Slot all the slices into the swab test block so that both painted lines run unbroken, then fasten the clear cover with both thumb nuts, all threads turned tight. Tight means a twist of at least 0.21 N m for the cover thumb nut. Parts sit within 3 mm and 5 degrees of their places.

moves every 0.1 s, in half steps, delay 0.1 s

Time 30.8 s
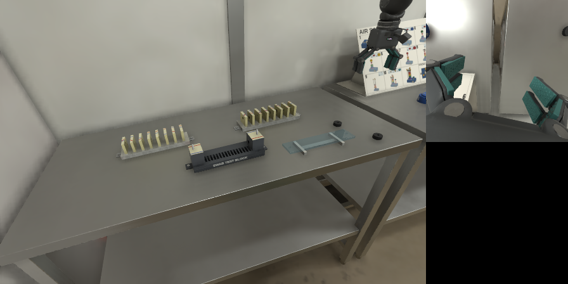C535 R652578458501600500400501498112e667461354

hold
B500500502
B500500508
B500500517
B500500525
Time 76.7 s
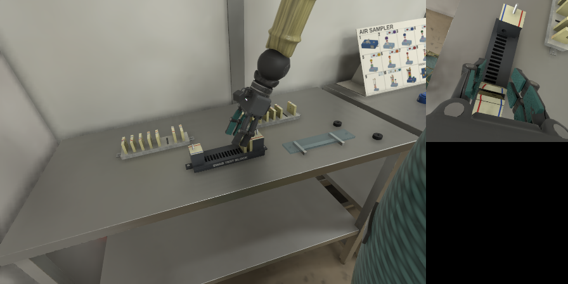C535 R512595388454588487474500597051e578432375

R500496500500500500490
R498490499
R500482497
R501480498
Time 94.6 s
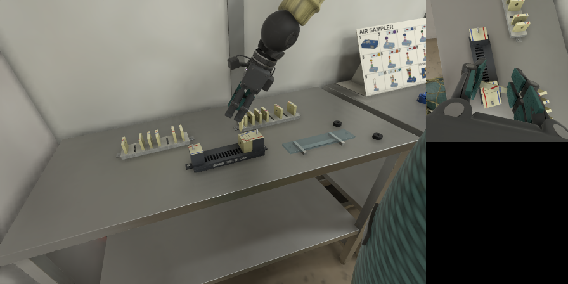C535 R512574392452588507515500599051e623437388

R496500492498480499500e545552556
R493500489500482500500e536548548
R495500494500482500500e531546545
R496500495500482500500e530546543
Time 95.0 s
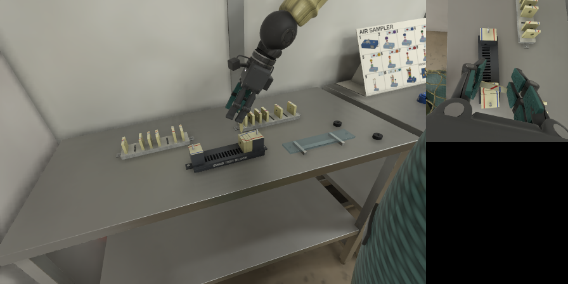C535 R511574390452588501501500600051e630445397

R496502495500482500500
R495500494500482500500
R495500491500482500500e528556542
R495502491500480500500e541594565
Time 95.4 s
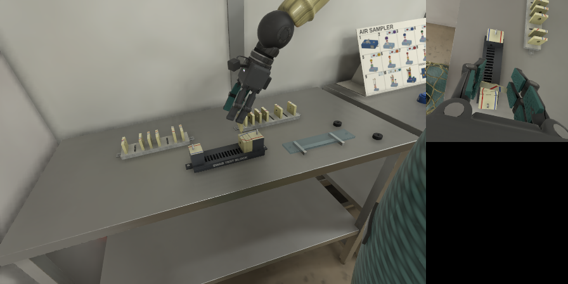C535 R510574389453588494488500599051e636455406

R496510495499482502500e545618576
R498526499499488502500e532620570
R497534498499490502500e522618563
R497522498e513580538
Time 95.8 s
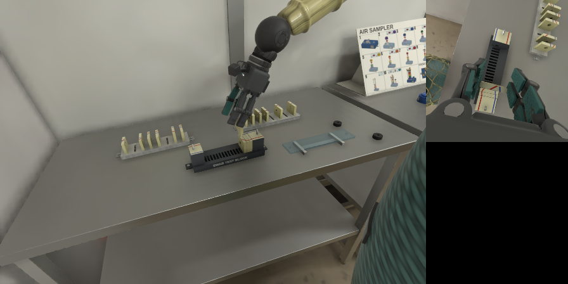C535 R509579388454588488475500597051e644484423

R500506500500498500500e507530513
Re500506503
hold
R500502497
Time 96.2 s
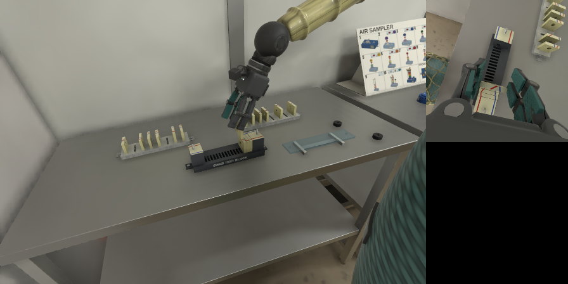C535 R510580388454588487474500597051e645488425

R498512496
R496522495
R498530496
R500536500
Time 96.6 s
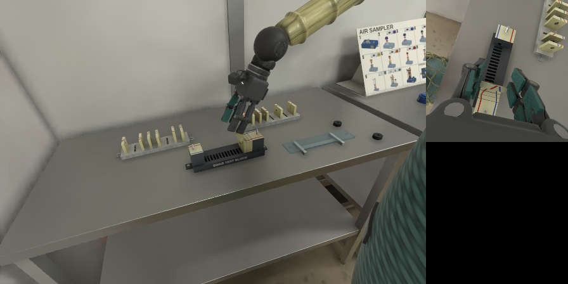C535 R509584387454588487474500597051e643487426

R502536501
R503530500
R501516498
hold
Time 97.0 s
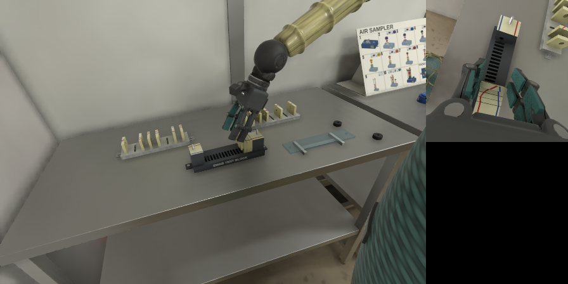C535 R510591387454588487474500597051e640489427

hold
R500500500
R502504501
R500510500
R500514500e496510505
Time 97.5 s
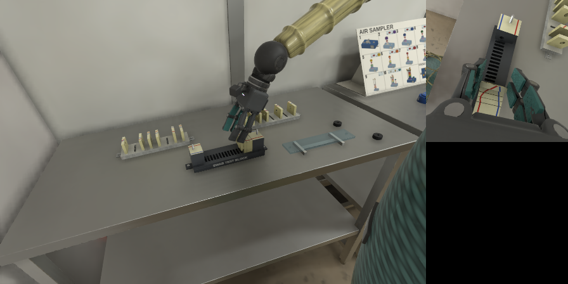C535 R510592388454588487474500597051e640489427

R500516500
R500516500
R498510499
hold
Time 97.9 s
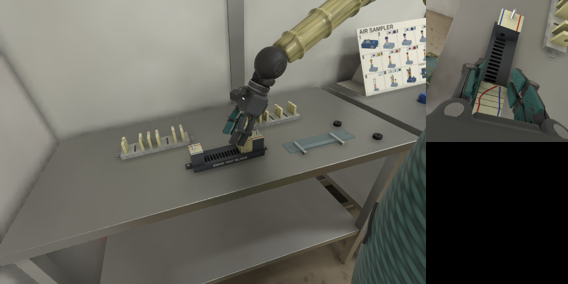C535 R510595388454588487474500597051e638491428

hold
hold
hold
hold
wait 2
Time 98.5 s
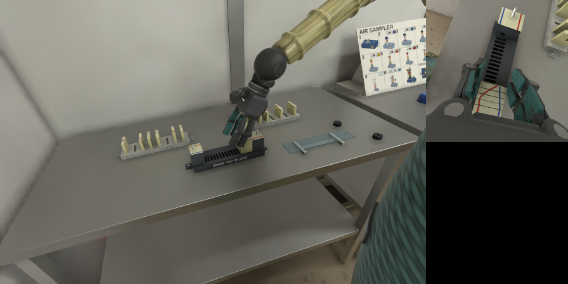C535 R510595388454588487474500597051e638490428

R498500499500500500515
hold
hold
hold
R501486498
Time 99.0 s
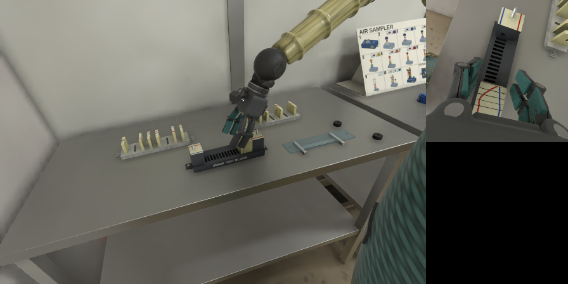C535 R509595388454588487474500597066e638490428

R501464498500502500500
R508452509500518500500
R518456526501544498500e535484481
R525464537501562498500e540500488
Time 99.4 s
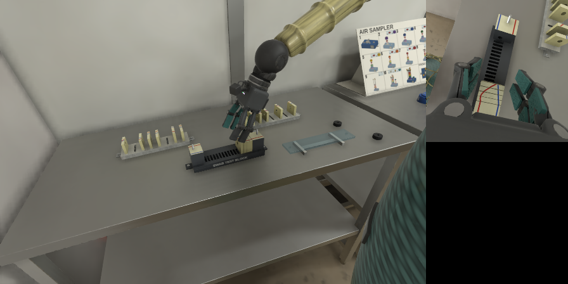C535 R510589389453588490480500598066e642488426

R528480542502570501500e531506493
R528494545502574501500e511500496
R530500543500578500500e495492496
R532500547501584498500e480484500
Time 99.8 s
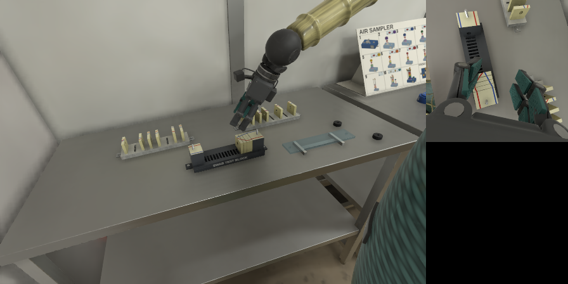C535 R517584399455588517537501593066e648488424

R536500551501588498500e467474500
R540500553501594498500e456468498
R543500556501598498500e447466497
R543500556501600498500e441468497
